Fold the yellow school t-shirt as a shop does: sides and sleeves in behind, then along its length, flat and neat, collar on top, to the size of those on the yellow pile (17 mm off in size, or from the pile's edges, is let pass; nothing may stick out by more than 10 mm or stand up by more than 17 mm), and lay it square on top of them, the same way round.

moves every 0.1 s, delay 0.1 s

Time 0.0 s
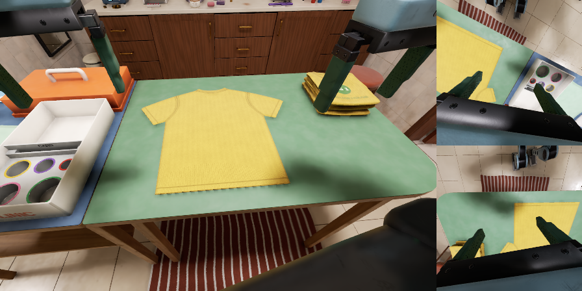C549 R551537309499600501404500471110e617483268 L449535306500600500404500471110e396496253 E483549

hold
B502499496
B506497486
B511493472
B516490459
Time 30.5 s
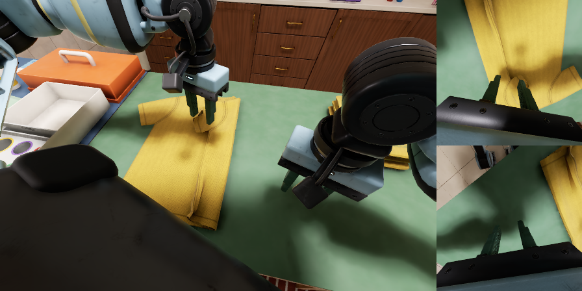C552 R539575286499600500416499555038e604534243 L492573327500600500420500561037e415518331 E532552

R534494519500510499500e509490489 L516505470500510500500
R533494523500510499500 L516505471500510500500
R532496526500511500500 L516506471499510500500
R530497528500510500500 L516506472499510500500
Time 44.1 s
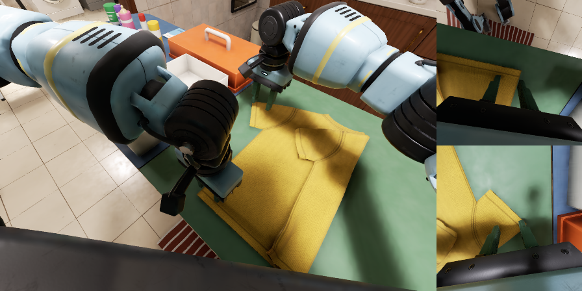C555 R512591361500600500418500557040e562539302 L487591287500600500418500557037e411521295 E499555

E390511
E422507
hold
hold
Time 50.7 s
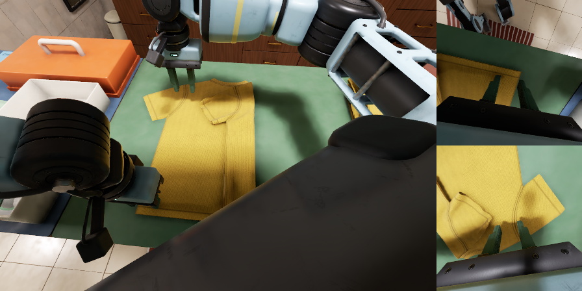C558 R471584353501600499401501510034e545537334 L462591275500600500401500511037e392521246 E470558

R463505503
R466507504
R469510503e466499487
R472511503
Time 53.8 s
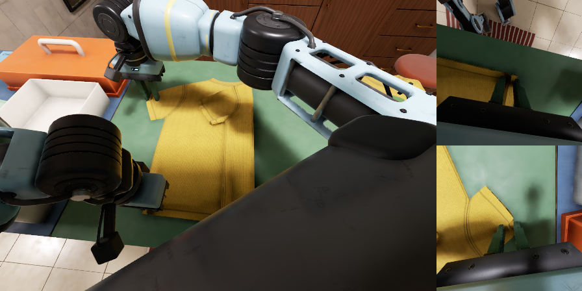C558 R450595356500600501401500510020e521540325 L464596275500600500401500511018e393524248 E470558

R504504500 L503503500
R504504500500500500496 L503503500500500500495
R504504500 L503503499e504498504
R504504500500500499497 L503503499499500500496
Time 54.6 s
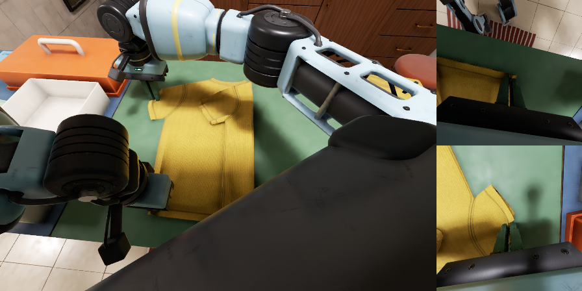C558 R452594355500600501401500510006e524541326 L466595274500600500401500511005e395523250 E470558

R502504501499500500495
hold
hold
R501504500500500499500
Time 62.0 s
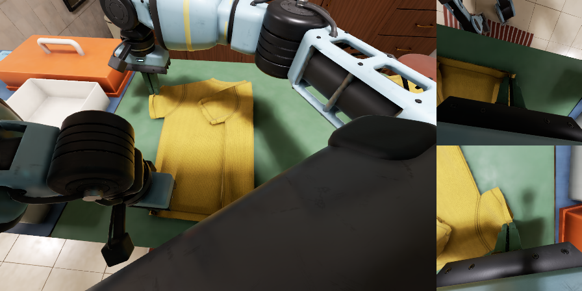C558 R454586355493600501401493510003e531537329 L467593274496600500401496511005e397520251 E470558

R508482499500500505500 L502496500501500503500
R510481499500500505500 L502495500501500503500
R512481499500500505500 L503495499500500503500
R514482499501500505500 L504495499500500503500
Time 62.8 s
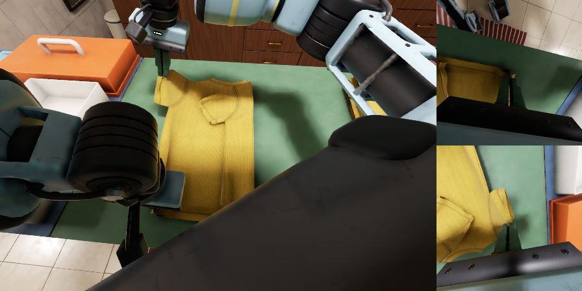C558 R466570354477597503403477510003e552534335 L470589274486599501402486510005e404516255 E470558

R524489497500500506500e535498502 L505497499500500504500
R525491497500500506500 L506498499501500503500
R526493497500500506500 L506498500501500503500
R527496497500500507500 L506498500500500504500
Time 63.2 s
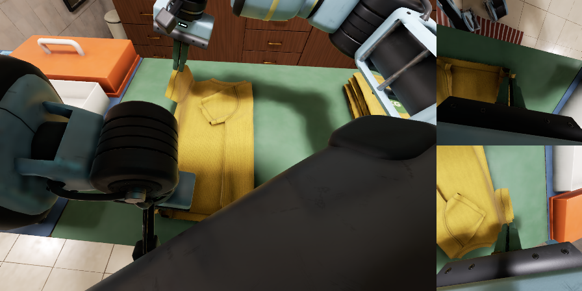C558 R477566352468595504406467510003e568534335 L472588274481598502402481510005e409514258 E470558

R527498498500500507500 L507499499500500504500
R527501498500500506500 L507500499500500504500
R527504497500500506500 L506500499500500504500
R526506497500500506500 L505501499501500504500
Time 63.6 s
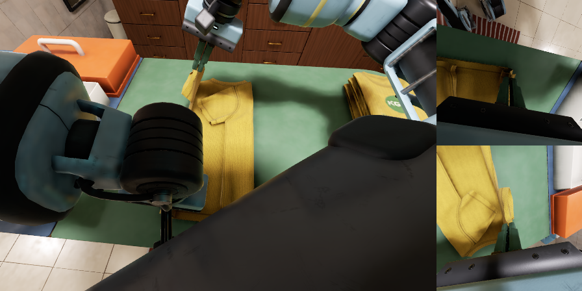C558 R489567351458591504410458509003e585538332 L475588273475597502404475510005e415512261 E470558

R524508497500500506500 L505502500501500504500
R523511497501500506500 L506502500500500504500
R521513498501500506500 L505502500500500503500
R519513499500500506500 L504502499500500503500
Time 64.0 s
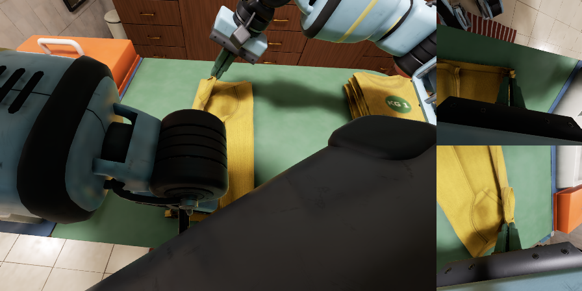C558 R500571350450586506414450509003e599541326 L477589273469595503405469510005e421512263 E470558

R516514498500500506500 L504503499500500503500
R515516498500500506500 L504503500501500503500
R513517499500500505500 L503503500501500503500
R511517499501500505500 L502503500500500503500
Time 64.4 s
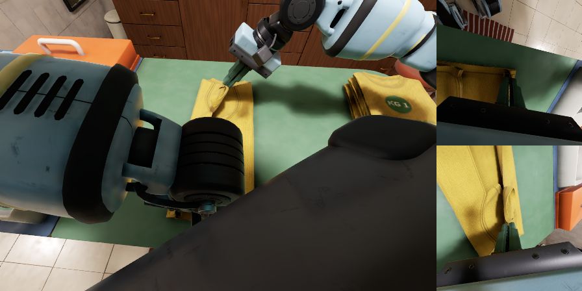C558 R506578350443582506419443509003e609543320 L479590273465594504407465510005e425512265 E470558

R508516499501500505500 L501503500500500503500
R506516499500500505500 L501503499500500503500
R505516499500500504500 L501503500500500503500
R504515500500500504500 L501503500500500503500
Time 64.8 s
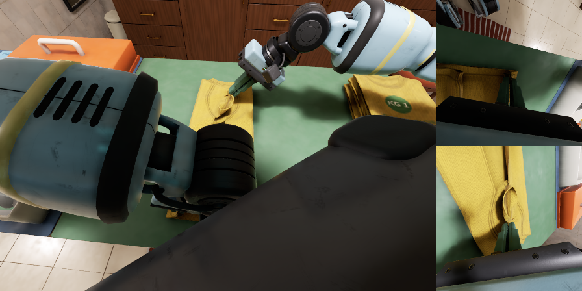C558 R509585349437578507423437508003e615545315 L479591273461592504409460510005e429512266 E470558

R502514500500500504500 L501503500
R501512500501500503500 L500503500500500502500
R501507500501500502500 L500502500
hold
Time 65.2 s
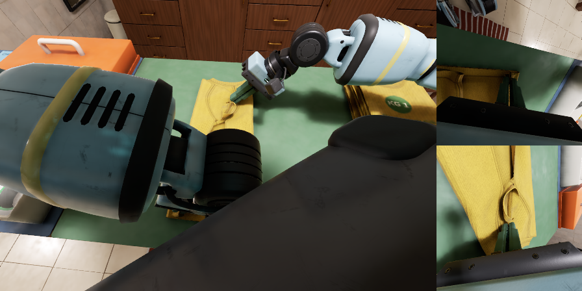C558 R510590349434574507426433507003e617546313 L479592273458591504410458510005e431513267 E470558

hold
hold
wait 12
R497500500
R495500501
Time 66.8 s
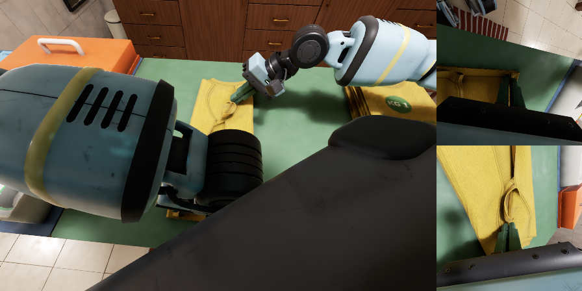C558 R510590349433574507426433507003e617546313 L479592273458591504410458510005e431513267 E470558

R494500501e494498505
R494500501
R494500500
R495501500
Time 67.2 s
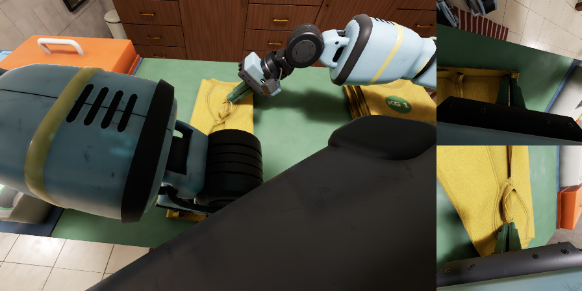C558 R507590349433574507426433507003e615546315 L480592273458591504410458510005e431513267 E470558

hold
hold
hold
R499500500500500500510 L501500500500500499508
R500499500 L502500500500500497515
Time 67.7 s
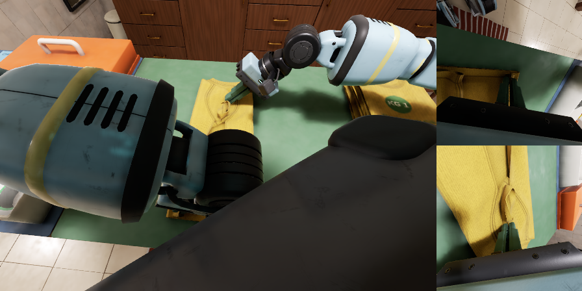C558 R506590350433574507426433507007e614546316 L480592273458591504410458510006e431513267 E470558

R503499500499500497500 L503500499500500494500
R508499500499500494500 L504500499499500490500e484501495
R511500499499500491500 L506500500499500488500
R512499498499500489500 L509501500499500487500
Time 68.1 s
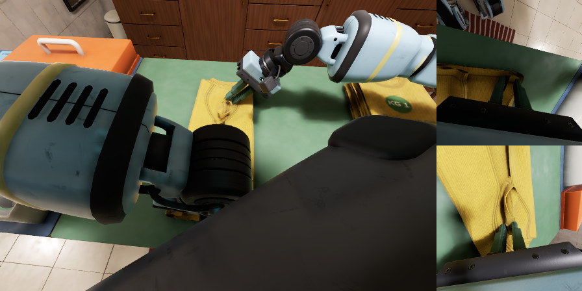C558 R509590349440580506421440508013e614545316 L482592273471596503405471510020e425513265 E470558

R513498499499500488500 L511501499499500486500
R513499499499500487500 L512501499499500486500
R513500499499500486500 L512501499498500487500
R513499499499500486500 L512500499498500489500
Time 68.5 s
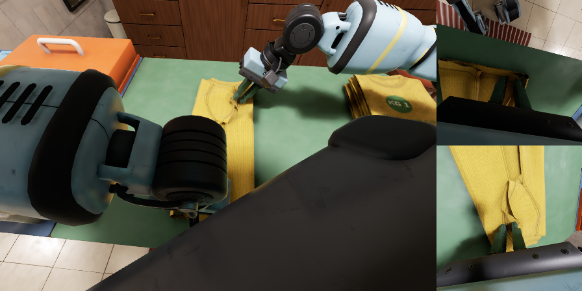C558 R515589349456590505411456509013e611544318 L487592272491600501401491510020e417518264 E470558

R514498499498500486500 L512499499499500492500
R514497499498500486505 L510497499500500495504
R513494499499500486500 L506492499500500497500
R513489498499500487506 L501486500500500499506
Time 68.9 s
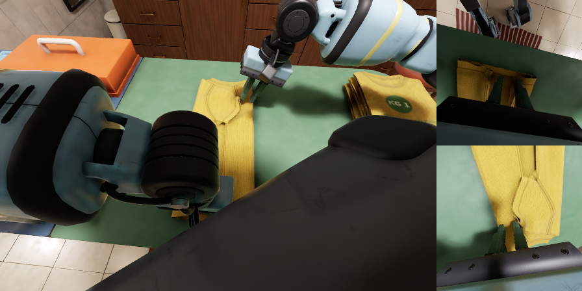C558 R521587348476597503403476510018e607542321 L491590272500600500401500510024e416520263 E470558

R513481497499500488500 L491480502
R513474495499500488506e489486507 L482477503500500500506
R513469491499500488500 L474480504
R512469489499500489500 L473485504
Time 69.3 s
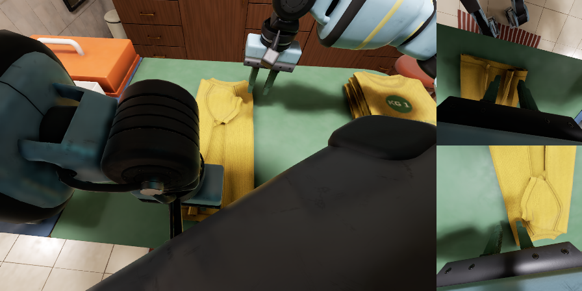C558 R527577345494600501401494511030e603537324 L484581273500600500401500510036e409516258 E470558

R507481493499500493500 L483492503
R503494498 L495497501
hold
R500500500
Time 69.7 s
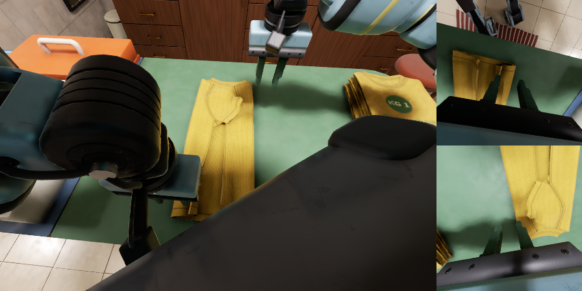C558 R529572344500600500401500511030e602535325 L479579274500600500401500510036e405515255 E470558

R498500500500500500497 L500501500500500500496
R494501501 L500503500
R489503503500500500493 L500505500500500500490
R485505505 L500507499e502500501
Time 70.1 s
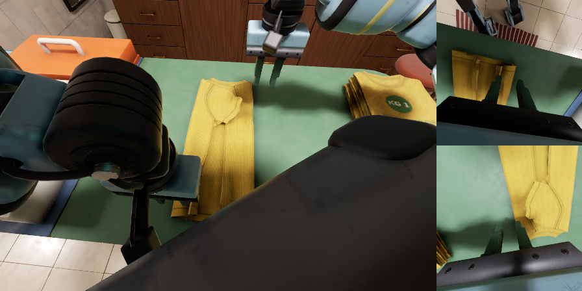C558 R526572344500600500401500511022e599536326 L479580274500600500401500510026e405516256 E470558

R483506505500500500495 L501508499500500500492
R481508505 L501509499
R480510505500500500493 L500510499500500500492
R480511505 L500510500
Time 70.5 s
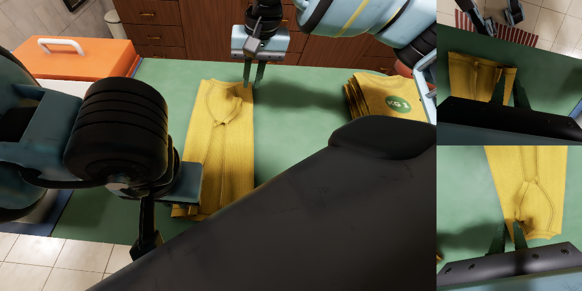C558 R518576347501600500401501511010e592537330 L480585273500600500401500511010e405517257 E470558

R481512505 L500511499
R482514505 L501511499
R482515505500500501497 L501511499
R484517505 L500510499
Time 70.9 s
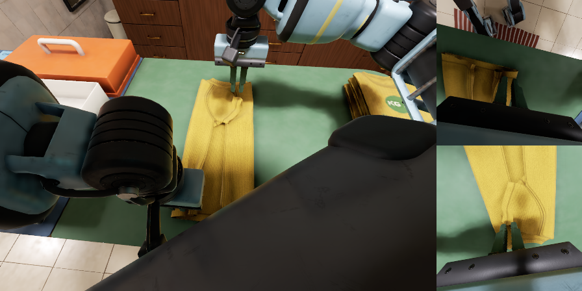C558 R510582349500600500401500511004e584540332 L480589273500600500401500510010e406520257 E470558

R487518504 L500510499500500500503
R491518502 L500509499500500500503
R496517501 L500508500500500500495
R498515500 L501507500
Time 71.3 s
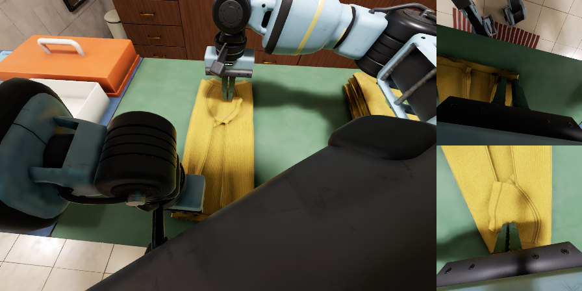C558 R506590350500600500401500511004e581544333 L480593273500600500401500510002e406523258 E470558

R500513500500499500507e500502500 L501506499500500500508
R502507500 L501503499
R503502500501500500510 L503501500500500500507
R504501500 L504502500
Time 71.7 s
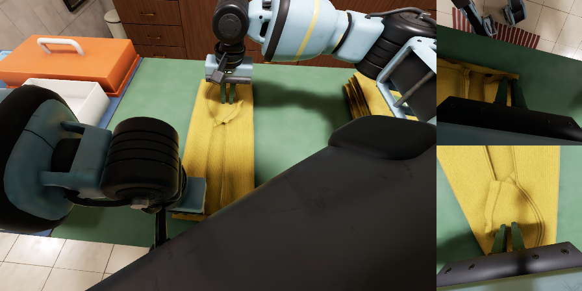C558 R506593350500600500401500510018e581544332 L481594273500600500401500510015e406524259 E470558

R504501500500500500507 L504502500500500500507
R504501499 L503501499
R504501499500500500507 L503501499500500500506
R504500500 L504501500
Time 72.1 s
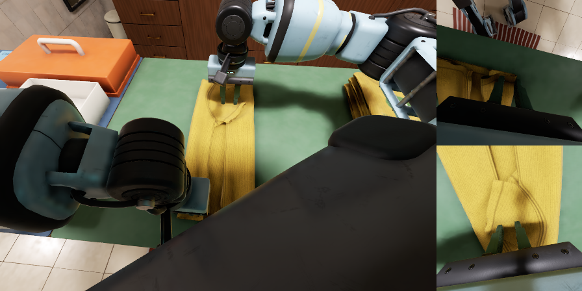C558 R508593350500600500401500510031e583544332 L482595272500600500401500510028e408524259 E470558

R504500500499500500506 L504501500500500500506
R504501500 L504501500
R504501500500500500507 L504501500500500500506
R504501500 L504501500
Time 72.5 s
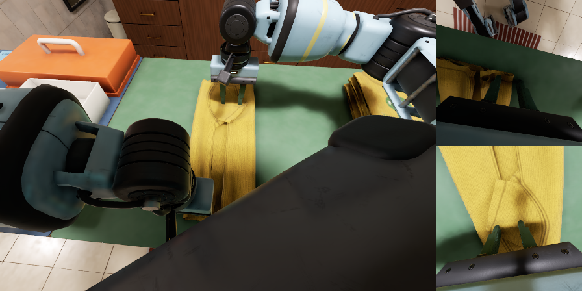C558 R510593350500600500400500510044e585544332 L484595272500600500401500510040e409524260 E470558

R504501500500500500507 L504501500500500500506
R504501500 L503501500e504496502
R504501499500500500507 L503501500500500500507
R504500499 L503501499
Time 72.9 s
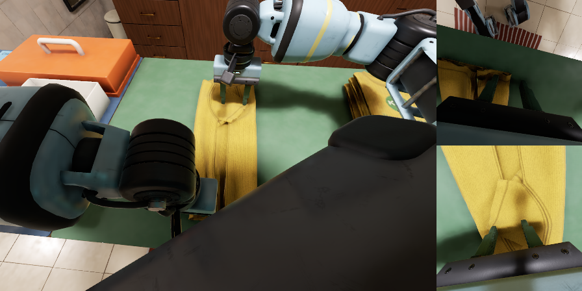C558 R511593349500600500400500510058e586544331 L485594272500600500401500510052e410523261 E470558

R504500500 L504501499
hold
R501501500
hold
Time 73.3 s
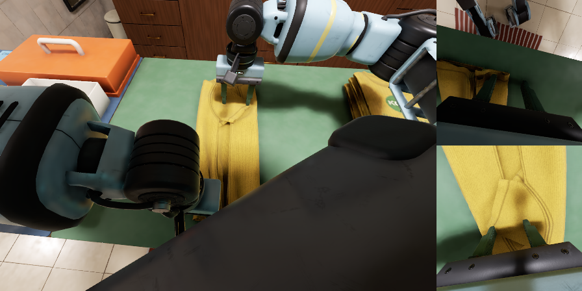C558 R512593349500600500400500510058e587544331 L486594272500600500401500510052e411523261 E470558

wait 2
L499502501
L497502501
L494502501
L492502501
L491502501
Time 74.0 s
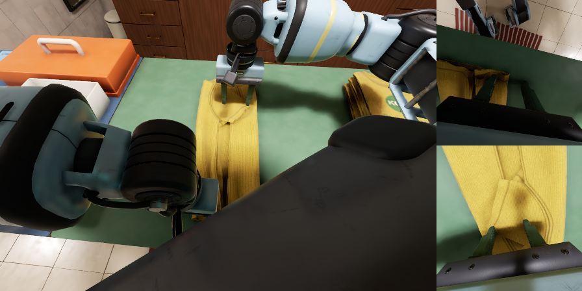C558 R512593349500600500400500510058e587544331 L485595272501600500401501510053e409523260 E470558

L491502501
L491502501
L491502501
L491502501
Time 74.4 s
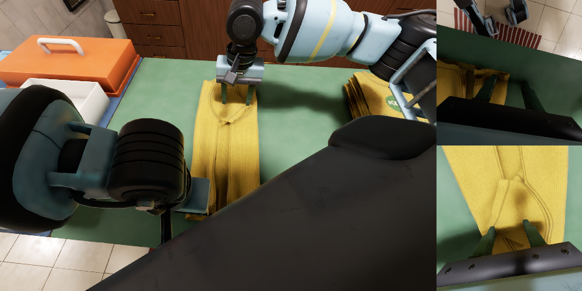C558 R512593349500600500400500510058e587544331 L481595273501600500401501510053e406523258 E470558

L491502500
L491502500
L492502501
L493502501
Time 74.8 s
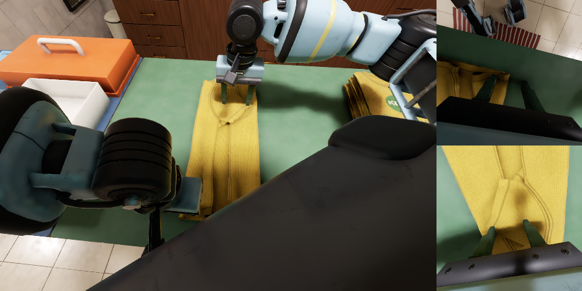C558 R512593349500600500400500510058e587544331 L478595273501600500401501510053e403523257 E470558

L494502501
L495502500
L496502500
hold
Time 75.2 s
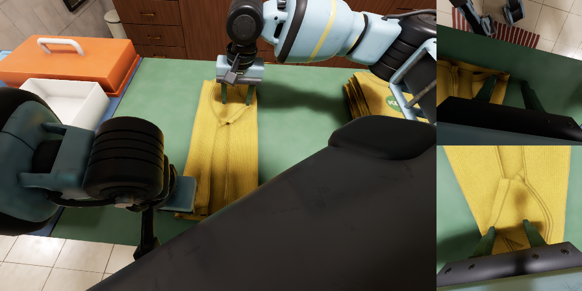C558 R512593349500600500400500510058e587544331 L476595273501600500401501510053e402523256 E470558

hold
hold
hold
L499496500
L499490500500500501507
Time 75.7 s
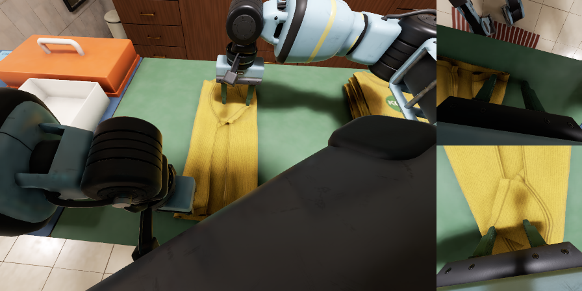C558 R512593349500600500400500510058e587544331 L476594273501600500401501510053e402523255 E470558

R500501500 L501485501
L504483503500500500512
L507488504
L509494504499500500508
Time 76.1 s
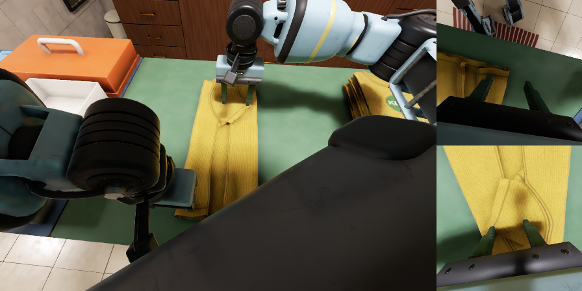C558 R512593349500600500400500510058e587544331 L478588274500600500401500510065e403520256 E470558

L510497506
L512497507500500500510
L514497507
L515498508500500500510e516497509
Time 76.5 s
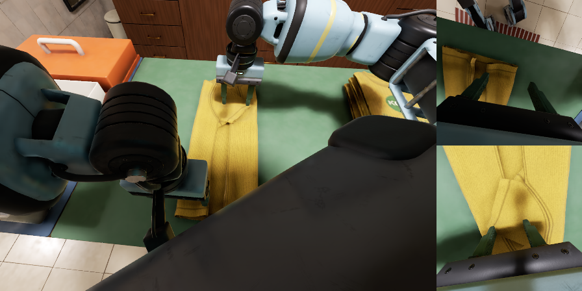C558 R512593349500600500400500510058e587544331 L483586277500600500401500510083e409519259 E470558

L516499508e517496509
L517500509500500500507
L519500510
L520501511501500500505
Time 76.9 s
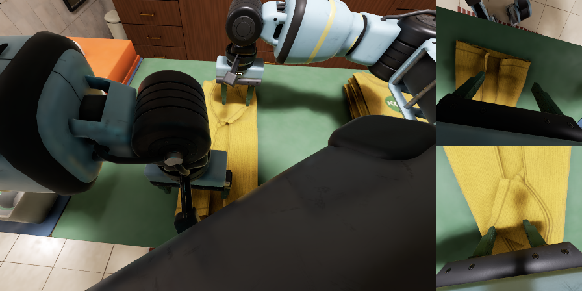C558 R512594349500600500400500510058e587544331 L491587281500600499401500510100e416519263 E470558

L520504511
L519506510500500500505
L514506507
L508507504
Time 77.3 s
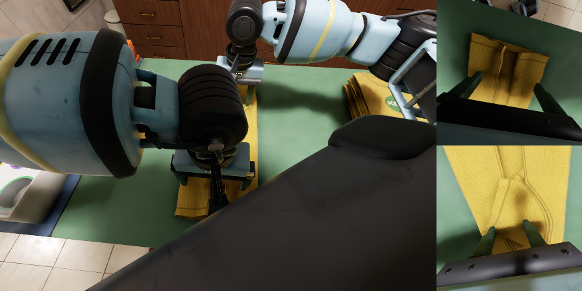C558 R512593349500600500400500510058e587544331 L498589285500600500401500510110e424521267 E470558

L504510502
L501512501
L500513500
L500512500
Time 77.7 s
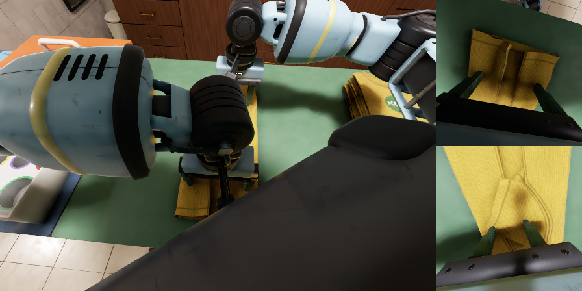C558 R512593349500600500400500510058e587544331 L499594285500600500401500510110e426524268 E470558

L500507500
hold
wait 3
B499500500
B498501500
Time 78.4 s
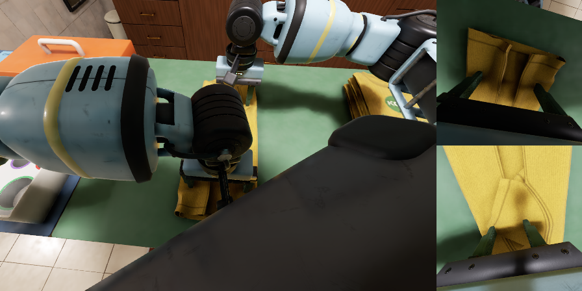C558 R512594349500600500400500510058e587544331 L500595285500600500401500510110e426525268 E470558

B497502500
B497503500
B496503500
B495504500
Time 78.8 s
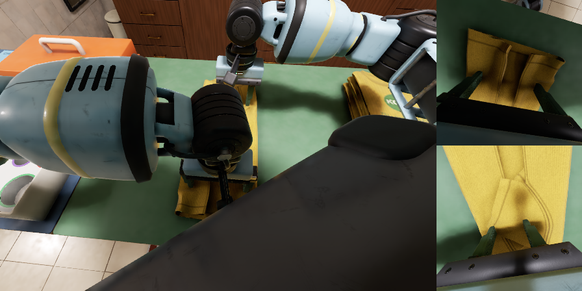C558 R512593349500600500401500510058e587544331 L500595285500600500401500510110e426525268 E470558

B494504500
B494504499
B493505499
B493506500
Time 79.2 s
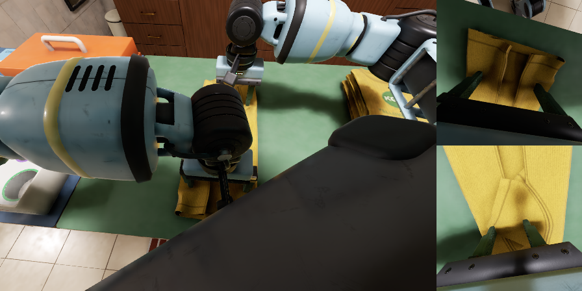C558 R512594349500600500401500510058e587544331 L500595285500600500401500510110e426525268 E470558

B492506500
B492506500
B492506500
B492506500
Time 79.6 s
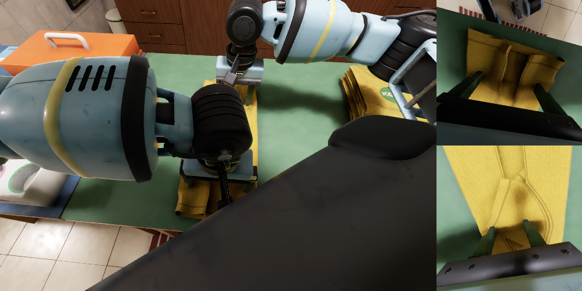C558 R512593349500600500400500510058e587544331 L500595285500600500401500510110e426525268 E470558

B491506500
B491506500
B492506500
B493506500
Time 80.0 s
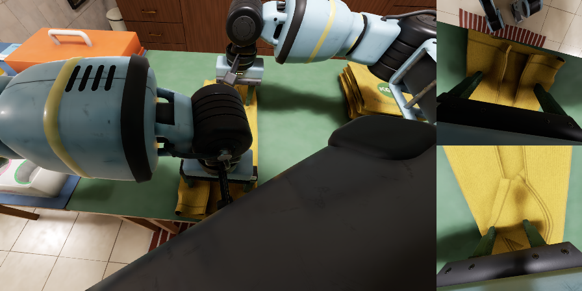C558 R512593350500600500400500510058e587544331 L500595285500600500401500510110e426525268 E470558

B493505500
B493505499
B493505499
B494505500
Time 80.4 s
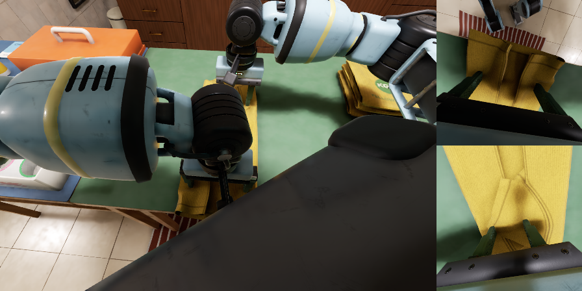C558 R512593349500600500400500510058e587544331 L500595285500600500401500510110e426525268 E470558

B495504500
B495503500
B496502500
B497502500
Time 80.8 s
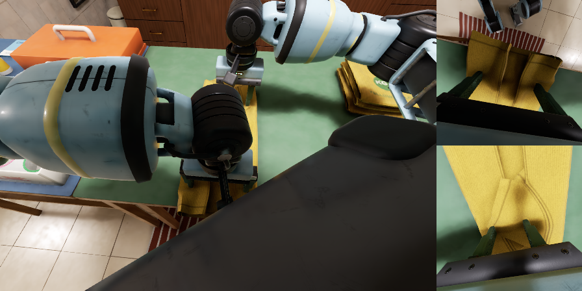C558 R512593349500600500400500510058e587544331 L500595285500600500401500510110e426525268 E470558

B498502500
hold
hold
hold
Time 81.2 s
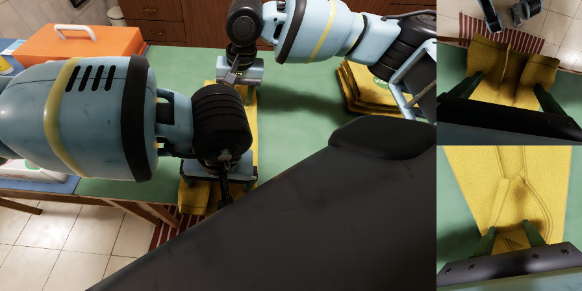C558 R512593349500600500400500510058e587544331 L500595285500600500401500510110e426525268 E470558

R500500498 L500500498
R499500496 L500500496
R499500496 L499501496
R500500496 L499500496
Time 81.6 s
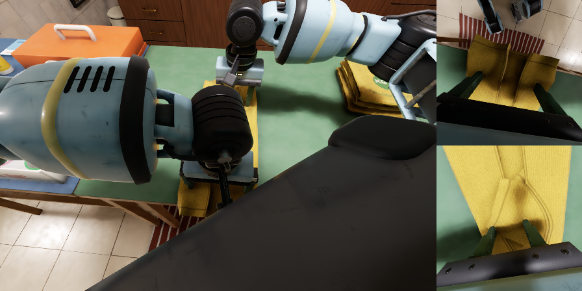C558 R512593348500600500401500510058e587544331 L500595284500600500401500510110e425524268 E470558

R500497497 L499497497
R500492499 L500492498
R500485500 L500485500
R500479500 L499480500
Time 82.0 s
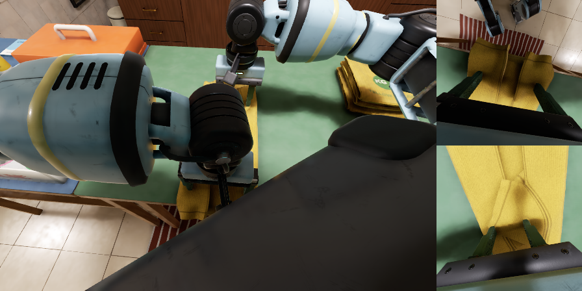C558 R512590347500600500400500510058e587543331 L499591283500600500401500510110e425523267 E470558

R501474499 L494477501
R503472498 L489476501
R505472496 L482480502
R506475494 L477485502
